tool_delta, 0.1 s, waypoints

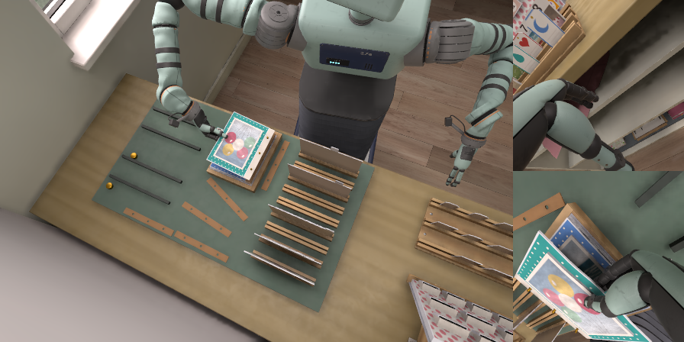R -202 972 514, 89 10 -44, -9 100 3, 1, tips 12 33 104, 17 46 105, 3 47 105. L 520 1111 430, 0 100 1, 26 -1 96, 81, tips 13 10 103, 18 -89 104, 3 -90 105. Base. Camera 1832, -10 92 37, 99 10 0

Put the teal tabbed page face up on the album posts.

R500503500t500510496i500494498m501497498 L500500500500500500500 B500500500
